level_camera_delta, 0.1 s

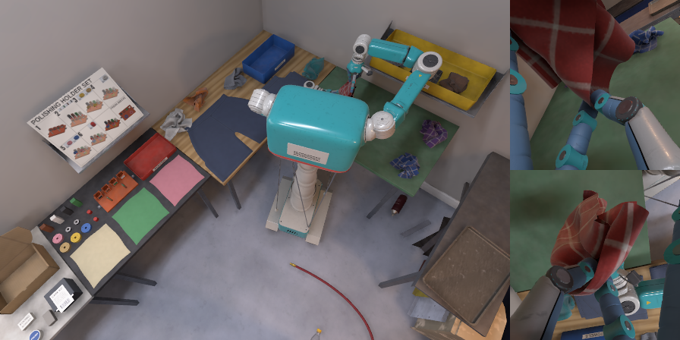R 422 1141 1092, 1 100 -1, -98 1 18, 0, tips 0 -6 125, 83 0 119, 0 7 128, -85 0 118. L 410 1355 1124, 86 5 -51, -49 -22 -84, 0, tips 0 4 125, 83 0 119, 0 -4 127, -86 0 117. Base. Camera 2350, -7 89 45, 100 8 0

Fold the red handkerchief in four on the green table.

R501500500t500519488i502500498m500470482r499500500 Lt500485491i502500499m500524486r501500501 B500500500
